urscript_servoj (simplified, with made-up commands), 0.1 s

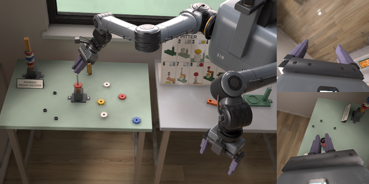R joints 100 -3 105 107 69 -35 7, 481 -579 204, 60 -21 -77, -33 -94 0, 17. L joints 136 10 -144 58 -84 59 118, 593 245 461, 0 0 -100, 0 100 0, 94. Torso joints 539. Base. Camera 1263 458 1390, -54 -44 -72, -69 72 7
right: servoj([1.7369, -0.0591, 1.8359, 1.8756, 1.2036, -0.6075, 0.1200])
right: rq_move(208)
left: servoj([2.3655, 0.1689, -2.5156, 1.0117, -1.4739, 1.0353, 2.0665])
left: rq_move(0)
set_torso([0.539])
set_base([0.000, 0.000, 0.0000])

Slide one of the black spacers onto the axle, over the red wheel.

right: servoj([1.7304, -0.0557, 1.8414, 1.8729, 1.1995, -0.6136, 0.1203])
right: rq_move(224)
